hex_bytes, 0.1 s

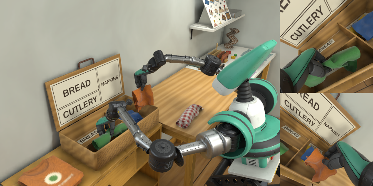R 2 658 1315, -1 100 1, -80 -2 60, 0, tips 16 38 124, 19 53 126, 2 49 126, -13 47 122, -28 49 109. L -160 815 1102, 8 100 -6, 78 -10 -62, 0, tips 15 -35 125, 19 -51 126, 4 -49 126, -12 -48 122, -27 -49 109. Base. Camera 1712, 0 46 89, 100 0 0

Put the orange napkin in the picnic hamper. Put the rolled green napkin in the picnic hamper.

800800800800800800FFF8008008008008008008008008008008008008008008008007FF856800800800FFF800800800800800800800800800800800800800800800800800800
